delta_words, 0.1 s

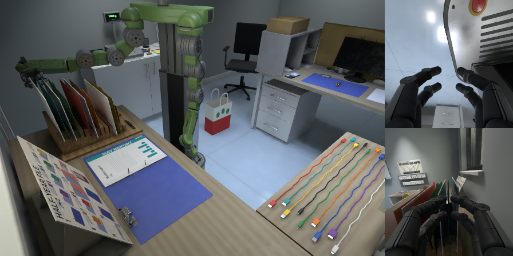R -745 446 1075, 65 0 -76, -76 7 -65, 6, tips 18 -11 147, 18 11 146, -18 11 146, -18 -11 146. L 33 1171 1345, 26 94 24, -71 2 70, 29, tips 18 23 146, 18 -22 147, -18 -22 147, -18 22 147. Base. Camera 1576, 1 55 84, 100 -1 0

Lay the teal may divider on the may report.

R right 2 near 1 close 1i500500500m500500500r500500500 L right 0 tipaway 0 open 1t500500501i500499500m500499500r500501500
